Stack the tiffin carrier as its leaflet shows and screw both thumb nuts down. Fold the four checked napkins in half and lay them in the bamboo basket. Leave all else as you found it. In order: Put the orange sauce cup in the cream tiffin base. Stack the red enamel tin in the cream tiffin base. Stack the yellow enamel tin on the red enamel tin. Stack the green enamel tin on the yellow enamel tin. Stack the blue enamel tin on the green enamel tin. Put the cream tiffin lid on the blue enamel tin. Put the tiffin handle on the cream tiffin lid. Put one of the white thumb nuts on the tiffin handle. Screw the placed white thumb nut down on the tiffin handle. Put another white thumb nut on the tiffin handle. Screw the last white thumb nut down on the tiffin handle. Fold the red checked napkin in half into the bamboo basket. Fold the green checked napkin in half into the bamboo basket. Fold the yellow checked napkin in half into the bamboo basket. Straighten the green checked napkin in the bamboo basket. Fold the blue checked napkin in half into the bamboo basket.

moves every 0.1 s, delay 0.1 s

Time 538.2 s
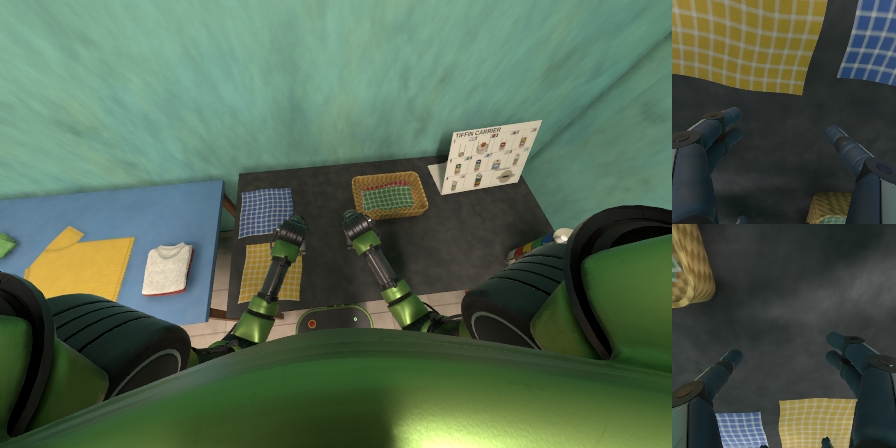C564 R517711340500600500511500401092t500445646i512553647m488554647e557654245 L468711334500600500489500599091t500555645i512446647m488446647e441654232

B481563501
B482560501
B484556500
B485551500
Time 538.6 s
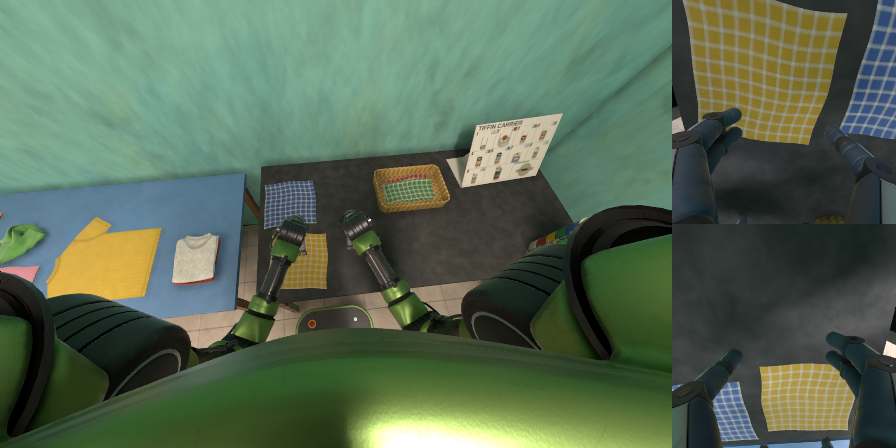C564 R517711340500600500511500401092t500445646i512553647m488554647e558654246 L468711334500600500489500599091t500555645i512446647m488446647e443654233

B486546500
B488540500
B490535500
B491529501
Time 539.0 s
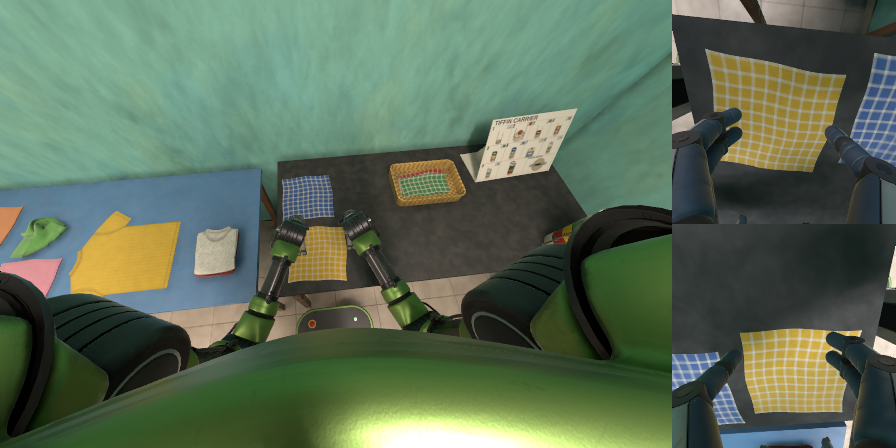C564 R517711340500600500511500401092t500445646i512553647m488554647e559654246 L468711334500600500489500599091t500555645i512446647m488446647e444654234

B493522501
B495514500
B498507500
hold
